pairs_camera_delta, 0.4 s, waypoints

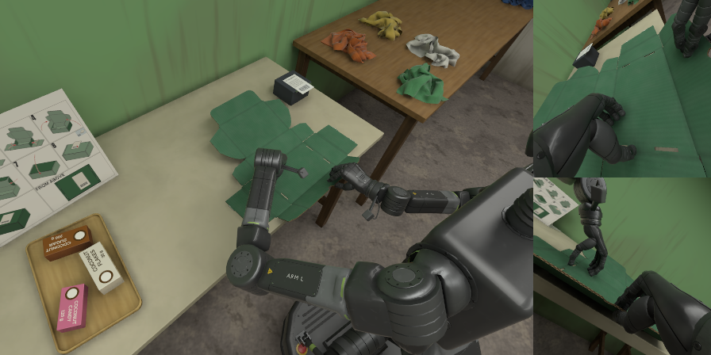R 220 5 1064, -55 7 83, -48 -84 -25, 0, tips 15 31 123, 21 44 123, 5 44 122, -12 44 120, -28 49 109. L 34 -4 1076, -10 59 80, -32 74 -59, 56, tips 15 -9 124, 21 -80 125, 4 -79 125, -13 -75 122, -28 -76 109. Base. Camera 1644, 10 -60 -79

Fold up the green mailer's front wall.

R: position x=-4 y=-13 z=-7 rotation rx=-2.1 ry=+0.6 rz=-4.1 grip=+1 thumb thumb_x=+0 thumb_y=-1 thumb_z=+0 index index_x=+1 index_y=+2 index_z=+0 middle middle_x=+0 middle_y=+2 middle_z=+0 ring ring_x=+0 ring_y=+1 ring_z=+0 little little_x=+0 little_y=+3 little_z=+0 | L: position x=-3 y=+14 z=+10 rotation rx=-1.0 ry=-0.3 rz=+0.0 grip=-3 thumb thumb_x=+0 thumb_y=-3 thumb_z=+1 index index_x=+0 index_y=+3 index_z=+0 middle middle_x=+0 middle_y=+0 middle_z=+1 ring ring_x=+0 ring_y=+0 ring_z=+0 little little_x=+0 little_y=+0 little_z=+0 | base forward=+0 left=+0 turn_left=+0.0
